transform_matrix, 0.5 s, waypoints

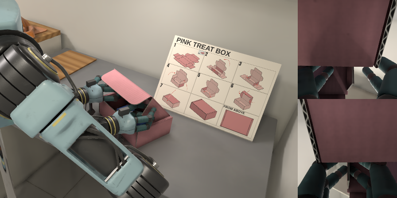R 472 -92 117, 100 -1 -1, 1 100 6, 0, tips 19 -5 131, 19 8 131, -19 8 130, -19 -6 130. L 461 114 116, 99 12 0, -12 99 -6, 62, tips 19 42 130, 19 -36 131, -19 -36 131, -19 39 130. Base. Camera -2 -638 633, 54 65 -54, 81 -58 11
right matrix: -0.008 0.013 1.000 0.472 0.058 0.998 -0.012 -0.092 -0.998 0.058 -0.008 0.117; gripper: 0.000; thumb: 0.019 -0.005 0.131; index: 0.019 0.008 0.131; middle: -0.019 0.008 0.130; ring: -0.019 -0.006 0.130
left matrix: 0.005 -0.116 0.993 0.461 -0.058 0.991 0.116 0.114 -0.998 -0.058 -0.002 0.116; gripper: 0.062; thumb: 0.019 0.042 0.130; index: 0.019 -0.036 0.131; middle: -0.019 -0.036 0.131; ring: -0.019 0.039 0.130
base: 0.000 0.000 0.000

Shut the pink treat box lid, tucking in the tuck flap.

right matrix: -0.007 0.013 1.000 0.472 0.058 0.998 -0.013 -0.092 -0.998 0.058 -0.008 0.116; thumb: 0.019 0.007 0.125; index: 0.019 -0.011 0.120; middle: -0.019 -0.009 0.121; ring: -0.019 0.009 0.123
left matrix: 0.005 -0.117 0.993 0.434 -0.058 0.991 0.117 0.111 -0.998 -0.058 -0.002 0.116; gripper: 0.060; thumb: 0.019 0.038 0.131; index: 0.019 -0.037 0.131; middle: -0.019 -0.038 0.131; ring: -0.019 0.038 0.131
